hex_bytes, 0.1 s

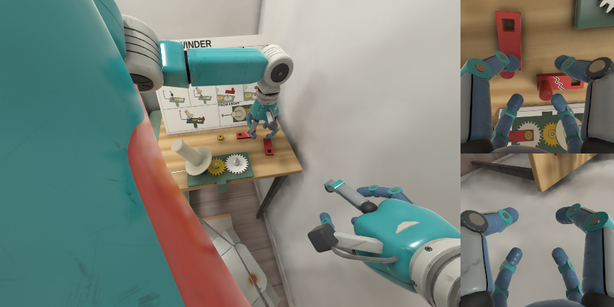R 187 252 77, 10 76 64, 78 -46 43, 56, tips 0 -35 123, 34 0 123, 0 34 123, -34 0 123. L 102 383 374, 0 100 0, -66 0 -75, 52, tips 0 33 123, 33 0 123, 0 -33 123, -32 0 123. Base. Head 54 54. Camera 1206, 0 81 59, 100 0 0

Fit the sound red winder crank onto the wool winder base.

8008008008008008008E080080080080080080080080080080080080088E7F680D7FF7FE8358E5800800800800800800800800800800800800800800800800800
